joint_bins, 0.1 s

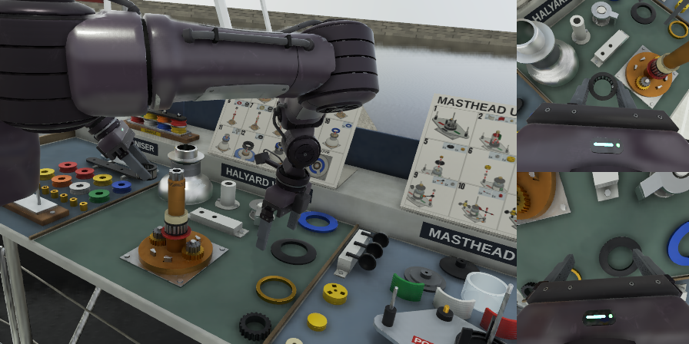R joints 93 39 -116 75 -61 14 -135, 562 -242 56, 1 14 -99, 99 -11 -1, 110. L joints 94 56 -114 116 -30 -10 -90, 508 89 132, 40 -50 -77, -79 -61 -1, 48. Torso joints 805. Base. Camera -148 -561 501, 82 44 -37, 50 -86 8

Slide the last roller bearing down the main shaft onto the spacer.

126 117 123 109 126 131 122 255 134 121 135 137 117 123 145 85 128 128 128 128
